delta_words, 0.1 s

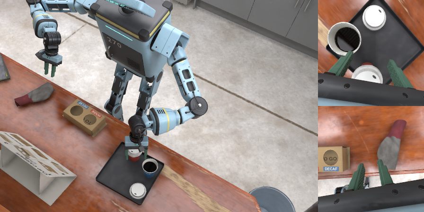R -469 1470 1257, -15 92 -35, -91 0 40, 30. L 24 1547 812, 3 96 -29, -100 1 -7, 80. Base. Camera 1676, 7 80 59, 100 -9 0

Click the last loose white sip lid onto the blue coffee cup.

R right 0 L right 3 down 2 near 19 tipnear 1 ccw 9 B500500500
